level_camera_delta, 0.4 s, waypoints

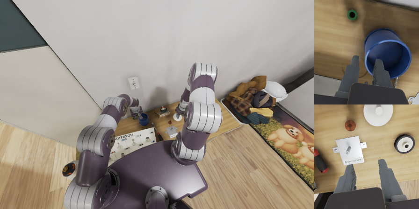R 186 743 408, 0 100 0, 93 0 37, 40. L -168 831 443, 0 100 1, 93 0 37, 26. Base. Camera 949, 0 82 57, 100 0 0

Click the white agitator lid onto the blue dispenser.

R500500500500500500500 L500540500500500500500 B500500500
